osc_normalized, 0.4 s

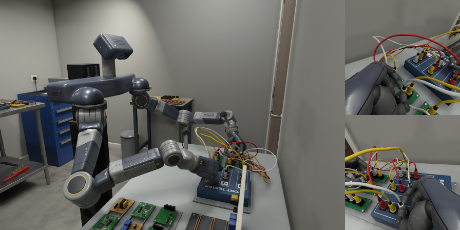R 548 -102 62, -4 72 -69, 100 6 1, 0, tips 17 36 107, 19 57 108, 7 45 63, -10 43 57, -21 38 54. L 609 73 52, -30 -66 -69, -90 43 -2, 0, tips 17 -36 106, 19 -58 108, 7 -44 64, -10 -40 60, -21 -37 54. Base. Camera 685 -916 508, -33 91 -26, 94 34 0

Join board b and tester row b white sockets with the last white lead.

[0.003, 0.001, -0.057, 0.000, 0.000, 0.000, 1.00, 0.000, 0.000, 0.000, 0.000, 0.000, 0.000, 0.000, 0.000, 0.000, 0.000, 0.000, 0.000, 0.000, 0.000, 0.000, -0.003, -0.001, -0.051, 0.000, 0.000, 0.000, 1.00, 0.000, 0.000, 0.000, 0.000, 0.000, 0.000, 0.000, 0.000, 0.000, 0.000, 0.000, 0.000, 0.000, 0.000, 0.000, 0.000, 0.000, 0.000]
